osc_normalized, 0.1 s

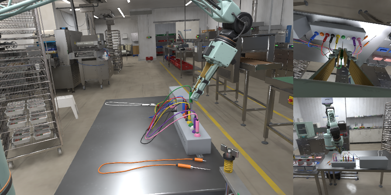R 357 -805 221, -1 51 -86, -100 0 1, 12. Base. Camera -520 -578 473, 96 -1 -27, -3 -100 -6

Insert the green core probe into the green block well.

[-0.001, 0.000, -0.035, 0.000, 0.000, 0.000, 1.00, 0.000, 0.000, 0.000]
